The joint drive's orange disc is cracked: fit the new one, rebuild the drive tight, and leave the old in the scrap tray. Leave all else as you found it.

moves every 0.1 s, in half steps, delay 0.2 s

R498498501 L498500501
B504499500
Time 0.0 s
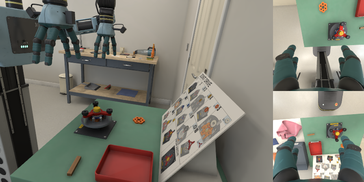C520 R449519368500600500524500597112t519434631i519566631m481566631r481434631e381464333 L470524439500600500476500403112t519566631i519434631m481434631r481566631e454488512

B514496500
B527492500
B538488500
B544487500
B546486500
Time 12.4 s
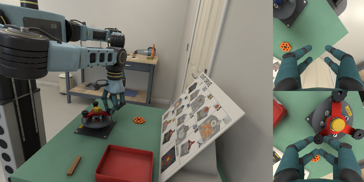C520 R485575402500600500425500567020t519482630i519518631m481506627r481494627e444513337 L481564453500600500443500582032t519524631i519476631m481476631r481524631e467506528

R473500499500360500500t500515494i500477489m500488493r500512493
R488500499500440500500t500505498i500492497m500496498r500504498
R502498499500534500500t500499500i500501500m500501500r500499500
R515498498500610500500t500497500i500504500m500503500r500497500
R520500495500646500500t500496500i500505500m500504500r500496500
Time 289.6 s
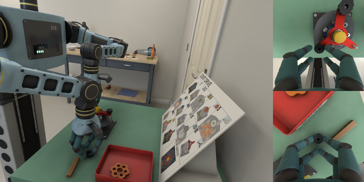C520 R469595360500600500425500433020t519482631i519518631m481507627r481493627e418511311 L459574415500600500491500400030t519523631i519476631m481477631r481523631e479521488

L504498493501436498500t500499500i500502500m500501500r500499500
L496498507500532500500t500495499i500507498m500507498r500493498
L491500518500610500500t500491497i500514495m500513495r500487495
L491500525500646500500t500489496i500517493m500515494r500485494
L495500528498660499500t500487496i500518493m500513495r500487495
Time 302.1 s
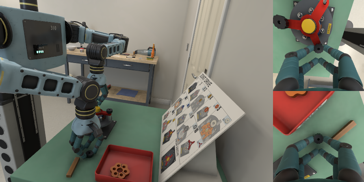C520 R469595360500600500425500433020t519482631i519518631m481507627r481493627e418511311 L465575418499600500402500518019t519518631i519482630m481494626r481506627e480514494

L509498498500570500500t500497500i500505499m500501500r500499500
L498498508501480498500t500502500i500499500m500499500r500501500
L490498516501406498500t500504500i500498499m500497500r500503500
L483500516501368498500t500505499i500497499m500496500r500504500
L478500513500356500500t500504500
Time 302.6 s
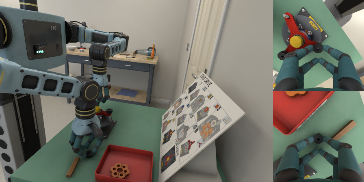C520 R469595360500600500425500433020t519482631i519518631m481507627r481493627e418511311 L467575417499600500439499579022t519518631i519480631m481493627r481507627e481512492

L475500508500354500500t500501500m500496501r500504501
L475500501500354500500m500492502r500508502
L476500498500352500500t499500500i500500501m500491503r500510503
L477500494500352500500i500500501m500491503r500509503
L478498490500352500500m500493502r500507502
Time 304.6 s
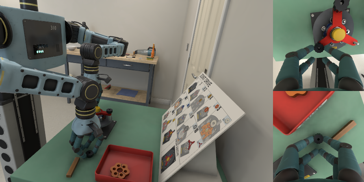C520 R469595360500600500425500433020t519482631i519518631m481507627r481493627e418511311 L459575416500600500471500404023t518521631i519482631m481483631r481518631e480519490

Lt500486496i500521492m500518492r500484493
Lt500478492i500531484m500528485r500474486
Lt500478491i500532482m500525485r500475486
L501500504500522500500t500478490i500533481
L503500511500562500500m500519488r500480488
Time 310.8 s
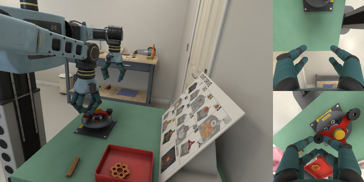C520 R463572386499600500571500571020t519482631i519518631m481507627r481493627e430500319 L478555452500600500402500520059t518538631i519462631m481462631r481538631e467505527

R498510499
hold
hold
hold
R491500494499550498500t500506498i500489496
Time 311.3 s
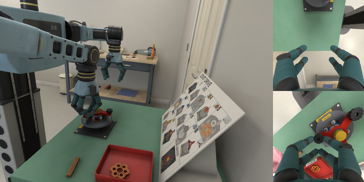C520 R463574387499600500571500571020t519482631i519519631m481507627r481493627e431501319 L478555452500600500402500520059t518538631i519462631m481462631r481538631e467505527

R484500490499598498500t500502500i500496499m500499500r500501500
R478500490499640498500t500501500i500499500m500499500r500501500
R473502493501656498500t500501500i500499500m500499500r500501500e488502491
R473502499500662500500t500501500i500499500m500499500r500501500
R474500505500664500500
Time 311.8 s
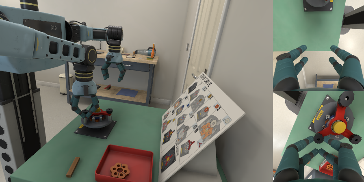C520 R461574385500600499596500528022t519481631i519520631m481507628r481493628e429502318 L478555452500600500402500520059t518538631i519462631m481462631r481538631e467505527

R475500510500664500500
R477500515500664500500t500502499i500498499
R482500520500664500500e510508509
R488500522500664500500i500498499
R493500525500664500500t500504498
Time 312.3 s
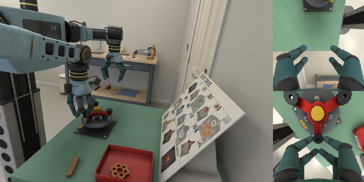C520 R456574387500600499568500427023t519480631i519519631m481507628r481493628e428503317 L478555452500600500402500520059t518538631i519462631m481462631r481538631e467505527

R498500524500664500500
R504500524500664500500t501505499i500498500
R508500523500664500500e518510517
R514500518500664500500t500503499i500495499m500501501r500499501e518506519
R515500514500648500500t500504499i500494498m500498500r500502500
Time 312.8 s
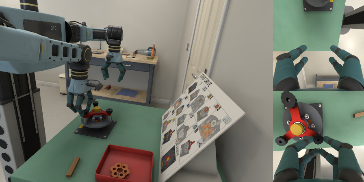C520 R455574392499600500465500406022t519481631i519519631m481507628r481493628e431505320 L478555452500600500402500520059t518538631i519462631m481462631r481538631e467505527

R505500503500566500500t500501500i500498500m500499500r500501500
R493500494500470500500t500499500i500501500m500501500r500499500
R485500486501392498500t500496500i500504500m500504500r500496500
R482500481501354498500t500495500i500505500m500505500r500495500
R485498477500340500500i500504500
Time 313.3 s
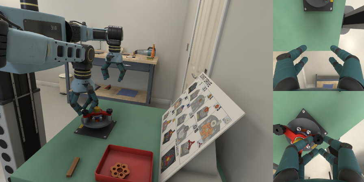C520 R457574393499600500422499437024t519480631i519520631m481508629r481492629e433506322 L478555452500600500402500520059t518538631i519462631m481462631r481538631e467505527

R492498475500338500500t500499500i500501500m500509501r500492501e483482487
R499498475500336500500t500501500m500509502r500491502
R503500474500336500500m500509502r500491502
R508500477500336500500m500506501
R512500478500336500500m500504501r500496501
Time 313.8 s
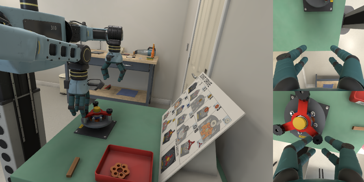C520 R455574389499600500518500402031t519477631i519523631m481517630r481483630e430504319 L478555452500600500402500520059t518538631i519462631m481462631r481538631e467505527

R517498484500336500500
R520498487500336500500e498490499
R522498494500336500500m500501500r500499500e503490503 Le502498501
R523500498500336500500t500505500i500495500m500495500r500505500e508488508
R523498506501336498500e513492512
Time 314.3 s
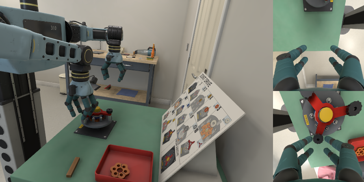C520 R459574385500600499599500484030t519477631i519523631m481522631r481478631e428502317 L478555452500600500402500520059t518538631i519462631m481462631r481538631e467505527

R521500508501354498500t500505500i500495500e513492512
R507498504500436500500t500502499i500496499m500496499r500504499
R493500496500532500500t500507497i500489496m500491496r500509496
R481500493500610500500t500510496i500482493m500485494r500515494
R475500493500646500500i500484494m500487495r500513495
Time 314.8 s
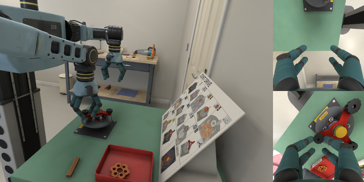C520 R462574386500600500583500556023t519481631i519520631m481517631r481483631e430501319 L478555452500600500402500520059t518538631i519462631m481462631r481538631e467504527

R473500499500658500500t500510496i500483493m500491496r500509496
R472498505500662500500e496506499
R475498510500664500500m500496498r500504498e500504500
R477498515500664500500i500484494e505506505
R482498520500664500500e511508507
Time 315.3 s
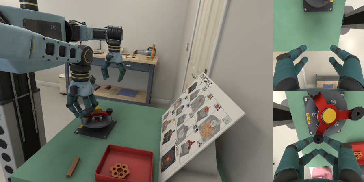C520 R458574385500600500593500463020t518482630i519518630m481506627r481494626e428503317 L478555452500600500402500520059t518538631i519462631m481462631r481538631e467504527

R487500524500664500500e513506512
R493498525500664500500
R498500524500664500500
R504498524500664500500
R508498523500664500500
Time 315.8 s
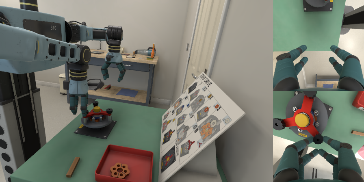C520 R455574390499600500508500400020t518481630i519518630m481506627r481494627e430504319 L478555452500600500402500520059t518538631i519462631m481462631r481538631e467504527

R516498519500666500500
R519498515498658499500
R514500510498616499500
hold
R502498499501526498500
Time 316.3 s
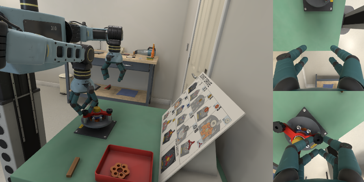C520 R457574394499600500415499447020t518481630i519518630m481506627r481494627e433507322 L478555452500600500402500520059t518538631i519462631m481462631r481538631e467504527

R501498498501508498500
hold
hold
hold
R492498492500450500500t500505498i500492497m500498499r500502499e497490497
R487498488500400500500t500499500i500499500m500499500r500499500e492484490
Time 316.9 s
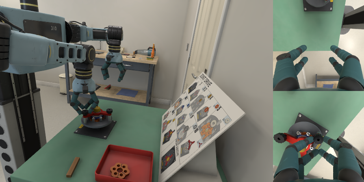C520 R458574395499600500406500465020t518482630i519518630m481506627r481494627e434508323 L478555452500600500402500520059t518538631i519462631m481462631r481538631e467504527

R482498481500358500500t500498500i500502500m500502500r500498500e487480486
R483498477500342500500t500497500i500504500m500504500r500497500
R486500475500338500500
R490500477500336500500i500502500r500498500
R497500474500336500500
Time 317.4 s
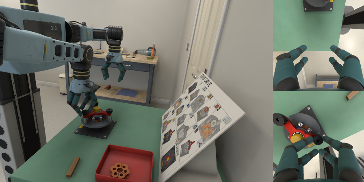C520 R456574392499600500444500417025t518479630i519520631m481508627r481492627e432505321 L478555452500600500402500520059t518538631i519462631m481462631r481538631e467504527

R502500476500336500500
R509498475500336500500m500505501r500495501e487484488
R514498479500336500500t500501500m500506502r500494502
R517498484500336500500m500506502r500494502
R520500489500336500500m500505502r500495502
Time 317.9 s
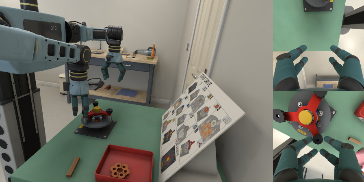C520 R455574388499600499549500413028t518478630i519522631m481511627r481489627e429504318 L478555452500600500402500520059t518538631i519462631m481462631r481538631e467504527

R522500494500336500500
R523500498500336500500t500503501i500496500m500501502r500499502
R524498504500336500500m500500502e511494511
R521498508500354500500t500503501e513490512
R507498504500436500500t500501500m500499500r500501500
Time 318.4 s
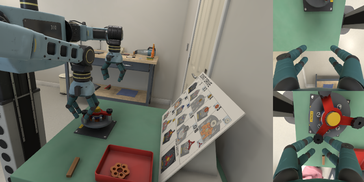C520 R460574385500600499600500506026t518479630i519521631m481518629r481483629e429502318 L478555452500600500402500520059t518538631i519462631m481462631r481538631e467504527

R492498498500532500500t500505498i500490497m500492497r500508497
R479500492501610498500t500510496i500484494m500485494r500515494
R475500493501646498500i500483493m500486494
R471500499500658500500t500512496i500482493m500488496r500512496e492502492
R472500505500662500500m500493498r500507498
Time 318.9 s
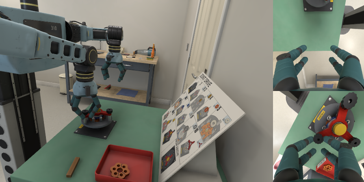C520 R461574386500600499593500537021t518482631i519519631m481512629r481489628e430502318 L478555452500600500402500520059t518538631i519462631m481462631r481538631e467504527

R475498510500664500500m500494498r500506498
R477500515500664500500
R483498518500664500500t501510497i500484494m500495498r500505498
R486500521500664500500i500485495m500497498r500503498e514510510
R491500525500664500500t501509497i500487496m500498499r500502499e517508515
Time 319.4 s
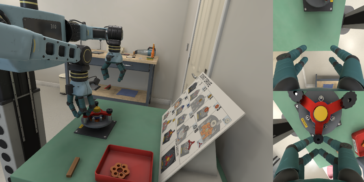C520 R456574386500600499576500435020t518482630i519518630m481506627r481494627e429503318 L478555452500600500402500520059t518538631i519462631m481462631r481538631e467503527

R498498524501664498500t500509497i500488496m500499499r500501499e519506515
R504498524500664500500t500508498i500490497m500499500r500501500e518508517
R511500522500664500500m500500501r500500501
R516500519500664500500m500499500r500501500
R517500515500648500500t500506498i500492497
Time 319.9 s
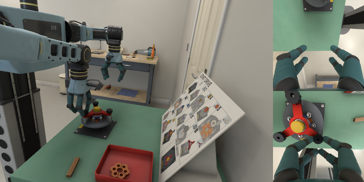C520 R455574391499600500475500403020t518481631i519518631m481507627r481493627e431505320 L478555452500600500402500520059t518538631i519462631m481462631r481538631e467504527

R507500504501566498500t500502499i500497499m500500499r500500499
R496500493500470500500t500499500i500501500m500501500r500499500
R488500484500392500500t500496500i500503500m500503500r500497500e492488492
R485498479500354500500t500495500i500504500m500505500r500495500
R485498477500340500500
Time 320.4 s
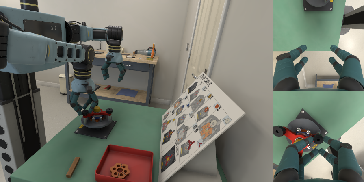C520 R457574394499600500418500443022t518481631i519519631m481508628r481493628e433507322 L478555452500600500402500520059t518538631i519462631m481462631r481538631e467504527

R490498475500338500500i500501500m500505500r500495500
R497500474500336500500t500501500i500501500m500508502r500492502
R503500474500336500500m500509503r500491503e483488485
R508500477500336500500r500492503e488486491
R514498479500336500500m500505502r500494502e490488491
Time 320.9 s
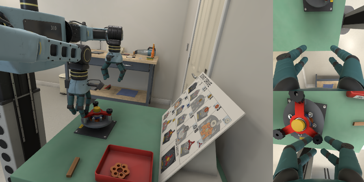C520 R455574389499600499507500400030t518476631i519522631m481514628r481486628e430505319 L478555452500600500402500520059t518538631i519462631m481462631r481538631e467504527

R517498484500336500500m500503501e495490497
R520498489500336500500e499488498
R522500494500336500500t501499500
R523500498500336500500t501504500i500495500m500495500r500505500
R524500504500336500500m500495500r500505500
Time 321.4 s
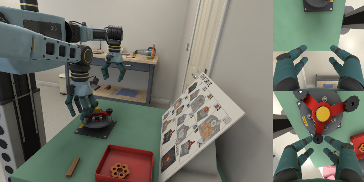C520 R458574386500600499593500462029t518478631i519523631m481522631r481478631e428502317 L478555452500600500402500520059t518538631i519462631m481462631r481538631e467504527

R521500508500346500500
R514498508500386500500i500497499m500497499r500503499
R507498506500434500500t500505498i500490497m500492497r500508497
Rt500509496i500484494m500486494r500514494
Rt499510496i500482493m500485494r500515494
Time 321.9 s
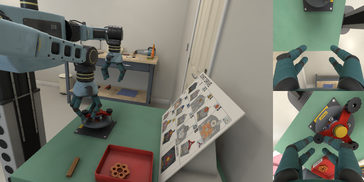C520 R462574386500600500579500562023t519481631i519520631m481517631r481482631e430501319 L478555452500600500402500520059t518538631i519462631m481462631r481538631e467504527

Rt499511496i500481493m500488495r500512495
Rr500507498
R492498498500526500500m500494498
R488498492500574500500
R480498490500620500500e488500491
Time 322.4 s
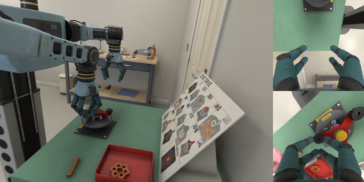C520 R463574386500600500571500571020t518482630i519518631m481506627r481494627e431501319 L478555452500600500402500520059t518538631i519462631m481462631r481538631e467504528

R475498491501648498500e487498488
R472498497501658498500
R473498501500662500500
R473500507500664500500
R476498512500664500500t501510498i499483494m500495498r500504498
